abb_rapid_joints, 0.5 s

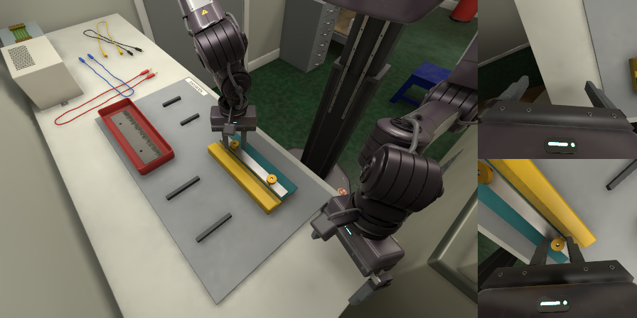R joints 73 33 -101 97 -71 -17 110, 424 -119 56, 0 1 -100, 67 -74 0, 35. L joints 12 7 -12 97 28 -93 -51, 548 235 110, 26 8 -96, -53 -82 -21, 110. Torso joints 832. Base. Camera 734 173 554, -44 -40 -80, -66 75 -1
T_ROB_R: MoveAbsJ [73.1,33.2,-101.3,96.9,-70.6,-16.6,110.4], vmax, fine, tool0;
T_ROB_R: g_MoveTo 35.1;
T_ROB_L: MoveAbsJ [11.6,6.7,-11.5,97.0,28.4,-93.0,-50.6], vmax, fine, tool0;
T_ROB_L: g_MoveTo 110.0;
Set_torso [831.6];
Set_base [0.0,0.0,0.0];

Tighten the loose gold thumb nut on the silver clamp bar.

T_ROB_R: MoveAbsJ [80.7,31.1,-111.5,98.4,-64.7,-12.1,49.1], vmax, fine, tool0;
Set_base [-0.2,0.1,0.0];
